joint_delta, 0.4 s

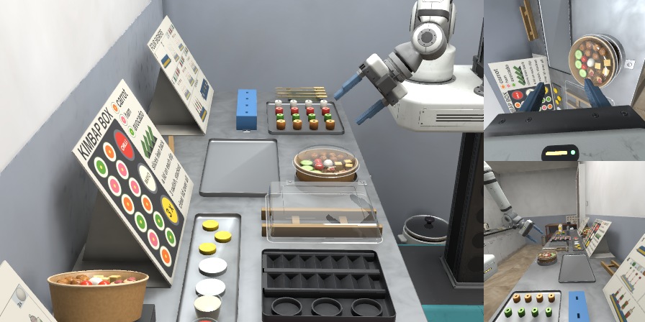R joints -74 25 127 -82 45 -126, 337 417 193, 74 3 -67, -67 -1 -74, 70. Torso joints 539. Base. Camera 558 1808 664, 2 -92 -40, -100 -2 0

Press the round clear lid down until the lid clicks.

done
